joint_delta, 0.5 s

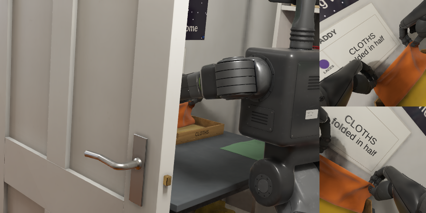R joints 57 25 -34 54 42 -29 0, 767 -277 115, 52 8 -85, 84 13 53, 0, tips 17 44 122, 24 60 124, 5 54 125, -10 43 56, -22 42 51. L joints 76 -5 -84 43 8 -40 75, 736 -84 115, 52 -9 -85, -84 14 -53, 0, tips 15 -44 123, 23 -55 125, 5 -53 124, -10 -43 56, -22 -42 51. Torso joints 300. Base. Camera -899 1156 537, 78 -59 -20, -59 -80 8

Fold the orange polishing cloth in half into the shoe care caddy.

R467513511540470491529500t501516492i499494497m500490495r500500500l500500500 L490515478544488473531500t503484493i498510496m500508496r499500500l501500500 B500500500
